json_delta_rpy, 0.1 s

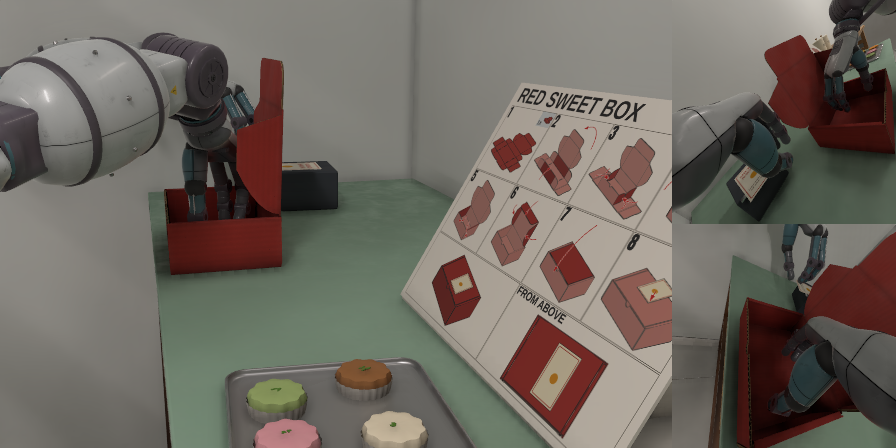R 706 133 54, -1 -1 -100, 51 86 -1, 80, tips 21 7 154, 30 108 155, 6 108 155. L 768 391 121, 27 -32 -91, -60 68 -42, 16, tips 22 -41 152, 30 -77 154, 6 -78 154. Base. Camera 616 -917 318, 25 94 -25, 97 -25 0

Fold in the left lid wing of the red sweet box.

{"right": {"position": {"x": 0.1, "y": -0.2, "z": -11.1}}, "left": {"position": {"x": 10.3, "y": -9.4, "z": -1.7}, "rotation": {"roll": 0.0, "pitch": 0.0, "yaw": 0.7}, "grip": 0.18}}
